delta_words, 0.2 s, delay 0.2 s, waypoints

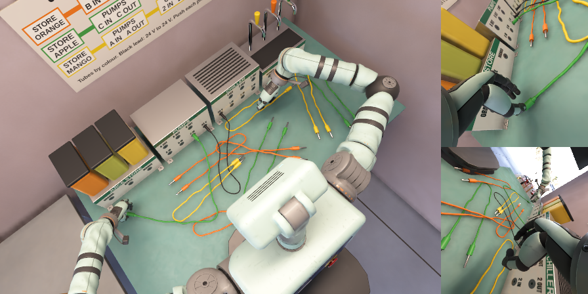R 70 956 568, -9 99 8, -77 -1 -64, 13, tips 15 22 91, 14 57 92, 5 37 62. L -458 1057 197, -9 100 3, -19 1 -98, 19, tips 13 -23 104, 18 -55 105, 3 -55 105. Base. Camera 1104, -10 92 39, 99 10 0

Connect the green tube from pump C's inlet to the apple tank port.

R away 1 tipaway 0 open 1t500500500i500502500m500500500 L up 1 cw 1 open 1t500501501i500499500m500499500 B500500500
